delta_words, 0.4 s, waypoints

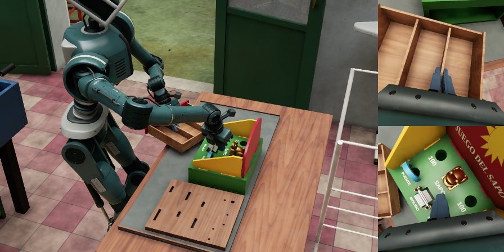R 121 1109 1460, 25 93 29, 77 -1 -64, 0. L -60 1180 1691, 39 84 -38, -69 0 -72, 5. Base. Camera 2034, 0 57 82, 100 0 0

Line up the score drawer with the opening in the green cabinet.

R right 0 open 1 L left 39 down 8 near 133 ccw 21 tipright 1 close 5 B500500500
